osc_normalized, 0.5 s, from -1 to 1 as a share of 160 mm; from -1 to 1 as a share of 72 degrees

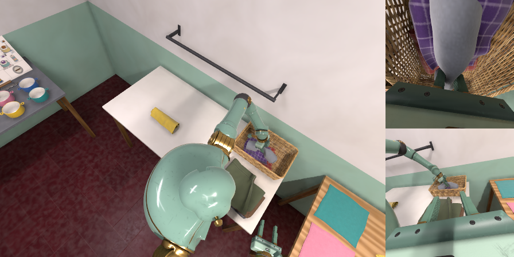R 384 48 344, 0 98 -21, 100 0 1, 48. L 331 574 86, 41 -4 -91, 26 96 8, 18. Base. Camera 43 -173 1288, -17 49 -86, 91 42 6

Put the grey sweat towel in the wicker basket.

[0.000, 0.000, 0.000, 0.000, 0.000, 0.000, 0.12, -0.033, -0.118, -0.098, -0.052, 0.018, -0.002, 0.83, 0.000, 0.000, 0.000]
